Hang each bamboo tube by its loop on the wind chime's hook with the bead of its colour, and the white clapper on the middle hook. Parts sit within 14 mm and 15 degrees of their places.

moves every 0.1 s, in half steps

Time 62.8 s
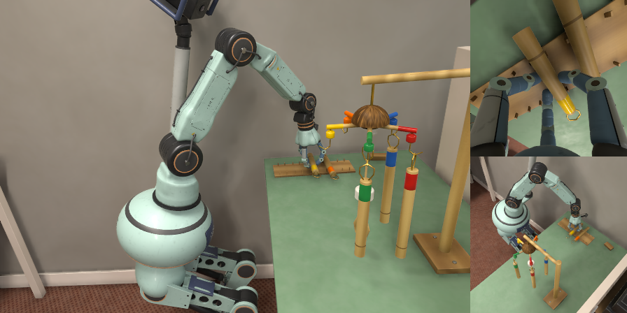C525 R558649555512599500547494412026t500479645i520513646m483508644e494530522

R500448500t500501500i496496498m502502500
R500446500
R500466500
R500490500
hold
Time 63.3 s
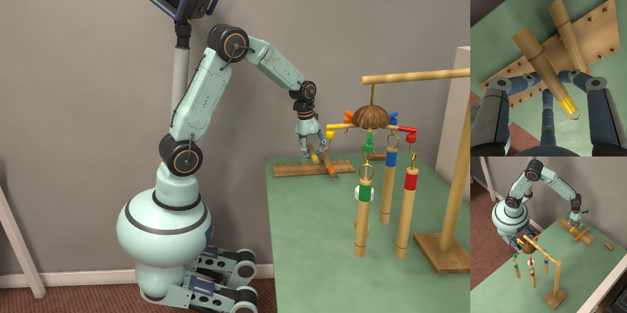C525 R558639555512599500548494412027t500479645i521512646m483508645e490527520

hold
R500500484497496497500
R504500466495490493500
R504498445494484489500
R503498428491480486500
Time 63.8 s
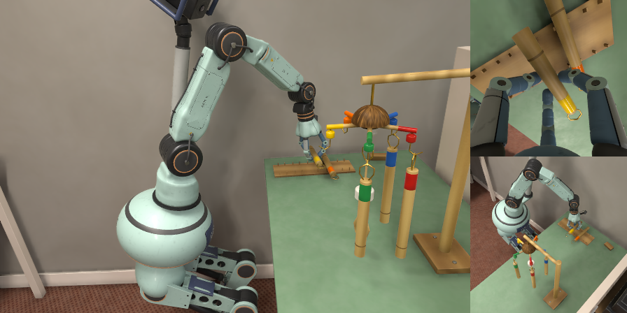C525 R559639548517599498553489416027t500479645i521512646m483508645e487525517

R502496413486476482500
R503494401486474480500
R502490398485472478500t500502499i494497498m503501499
R501488399483472480500t500503499i493496498m504501499
R498488400483474480500i492495497m505500498
